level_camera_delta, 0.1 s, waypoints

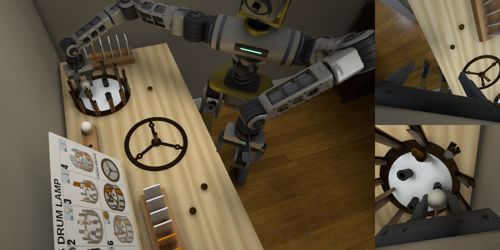R -438 881 843, 0 100 0, -88 0 -47, 43. L 185 723 408, 0 100 0, -95 0 31, 110. Base. Camera 969, 3 81 58, 100 -4 0

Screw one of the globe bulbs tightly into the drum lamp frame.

R499501501500553500490 L499500500 B500500500
